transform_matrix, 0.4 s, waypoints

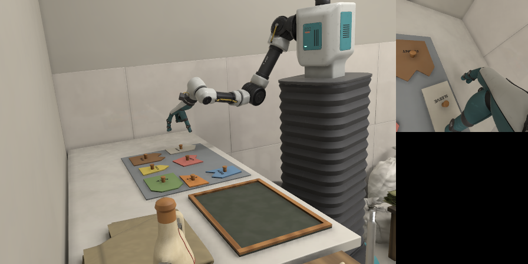R 480 -445 109, 0 0 -100, 34 -94 0, 96, tips 15 -11 123, 24 104 125, 6 105 125, -10 40 66, -21 39 59. Base. Camera 1387 809 483, -61 -75 -25, -76 64 -8
matrix: 0.939 0.343 0.002 0.480 0.343 -0.939 0.002 -0.445 0.003 -0.001 -1.000 0.109; gripper: 0.096; thumb: 0.015 -0.011 0.123; index: 0.024 0.104 0.125; middle: 0.006 0.105 0.125; ring: -0.010 0.040 0.066; little: -0.021 0.039 0.059
base: 0.000 0.000 0.000

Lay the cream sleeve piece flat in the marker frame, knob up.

matrix: 0.939 0.343 -0.007 0.481 0.343 -0.939 0.001 -0.446 -0.007 -0.003 -1.000 0.059; gripper: 0.061; thumb: 0.015 0.010 0.124; index: 0.024 0.081 0.126; middle: 0.006 0.084 0.125; little: -0.022 0.039 0.060
